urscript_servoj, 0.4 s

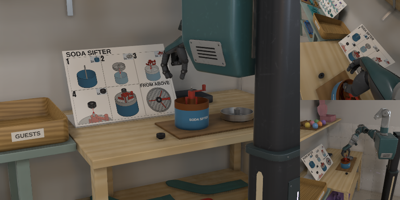R joints 96 66 -104 141 50 -66 70, 413 -123 203, 0 1 -100, 96 27 0, 36, tips 15 21 124, 24 72 126, 7 72 126, -10 41 66, -21 39 60. Torso joints 728. Base. Camera -696 827 466, 77 -59 -23, -61 -79 -3
servoj([1.6808, 1.1460, -1.8184, 2.4688, 0.8783, -1.1551, 1.2232])
rq_move(159)
set_thumb([0.015, 0.021, 0.124])
set_index([0.024, 0.072, 0.126])
set_middle([0.007, 0.072, 0.126])
set_ring([-0.010, 0.041, 0.066])
set_little([-0.021, 0.039, 0.060])
set_torso([0.728])
set_base([0.000, 0.000, 0.0000])

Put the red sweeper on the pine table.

servoj([1.6599, 1.2493, -1.8663, 2.4544, 0.7678, -1.3471, 1.5328])
rq_move(158)
set_torso([0.730])
set_base([0.000, 0.000, 0.0001])
